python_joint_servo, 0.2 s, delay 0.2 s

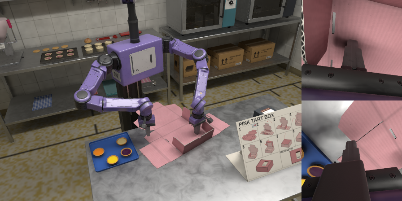R joints 62 57 96 116 -80 -95 -59, 415 -195 903, -2 4 -100, 54 84 2, 0. L joints 87 13 59 68 -60 -70 -109, 554 75 855, 0 0 -100, -2 -100 0, 0. Torso joints 840. Base. Camera 1355 -784 1838, -70 47 -54, 59 81 -7
right.servo_j([1.088, 0.996, 1.672, 2.023, -1.394, -1.665, -1.036])
right.gripper.move(0.000)
left.servo_j([1.526, 0.233, 1.021, 1.191, -1.049, -1.218, -1.907])
left.gripper.move(0.000)
torso.move(0.840)
base.move(0.000, 0.000, 0.000)

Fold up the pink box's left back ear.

right.servo_j([1.041, 1.041, 1.664, 2.060, -1.485, -1.646, -1.567])
left.servo_j([1.508, 0.223, 1.021, 1.167, -1.050, -1.213, -1.921])
torso.move(0.839)
